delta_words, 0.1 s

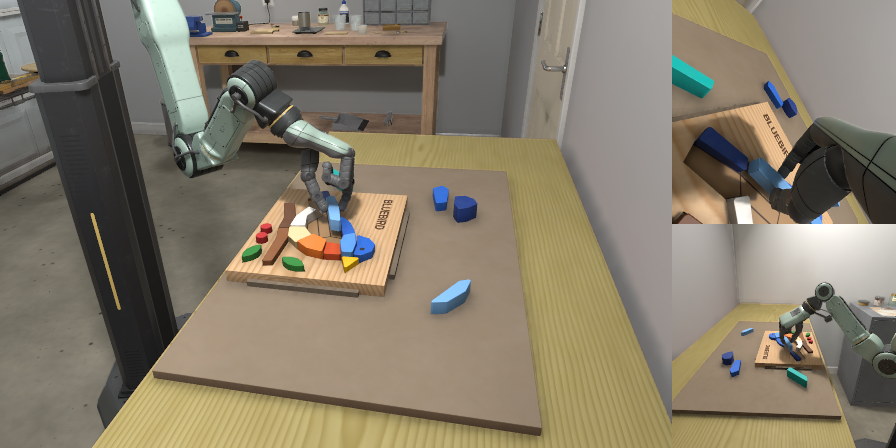R -21 434 904, 7 95 -30, 100 -5 8, 7, tips 19 37 148, 21 73 150, 8 54 75, -13 51 68. Base. Camera 509, -2 47 88, 100 4 0

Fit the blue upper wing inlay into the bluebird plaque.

R down 4 tipaway 0 close 7t501509498i501491497m500500500r500499500 B500500500
